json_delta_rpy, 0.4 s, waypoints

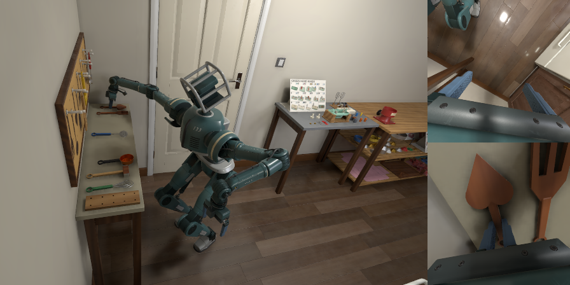R 242 -812 15, 19 -7 -98, 36 93 0, 15. L 317 471 57, 0 0 -100, 0 100 0, 110. Base. Camera 908 945 961, -61 -58 -54, -75 64 15

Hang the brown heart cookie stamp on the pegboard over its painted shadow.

{"right": {"position": {"x": 6.8, "y": 14.1, "z": 46.6}, "rotation": {"roll": -0.1, "pitch": -0.4, "yaw": 0.4}, "grip": 0.00}, "left": {"position": {"x": 0.1, "y": 0.3, "z": 0.2}}, "base": {"forward": -0.3, "left": 0.1, "turn_left": 0.0}}
